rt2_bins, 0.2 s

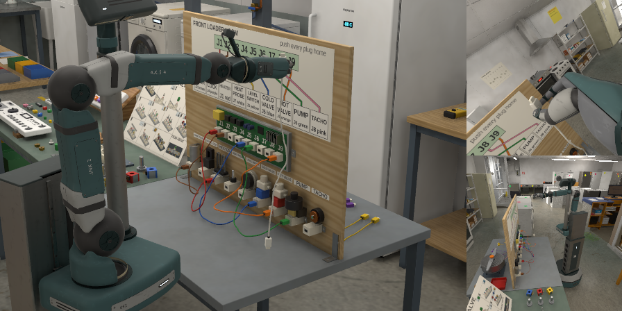R 197 536 610, -33 93 -18, 94 33 -4, 5, tips 16 32 124, 16 60 125, 7 45 63. Base. Camera 1186 -979 995, -57 75 -33, 80 60 -1

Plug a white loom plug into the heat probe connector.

0 128 128 128 128 128 128 255 128 128 128 128 128 128 128 128 128 128 128 128
